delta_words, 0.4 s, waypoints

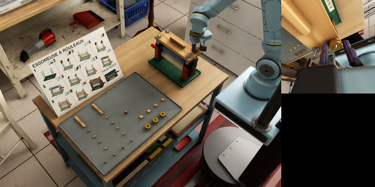R 274 958 1055, 0 100 0, 91 0 41, 36. Base. Camera 1168, 0 78 62, 100 0 0

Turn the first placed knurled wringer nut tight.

R right 12 down 1 near 10 ccw 51 B500500500
